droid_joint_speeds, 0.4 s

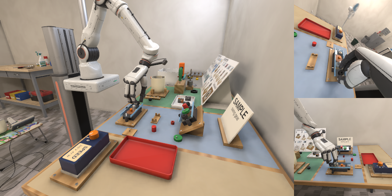R joints 4 26 116 -59 72 119, 491 -159 71, 0 1 -100, -45 -89 0, 26, tips 21 43 176, 34 90 178, 9 90 178, -14 57 93, -31 56 83. Torso joints 559. Base. Camera 775 -805 340, -31 89 -34, 95 32 -3

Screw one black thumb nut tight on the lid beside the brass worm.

[0.14, -0.47, 0.79, -1.02, -1.32, -0.08, 0.89, 0.000, -0.002, 0.000, 0.000, -0.017, 0.000, 0.000, -0.018, 0.000, 0.000, 0.000, 0.000, 0.000, 0.000, 0.000, 0.000, 0.000, 0.000, 0.000]
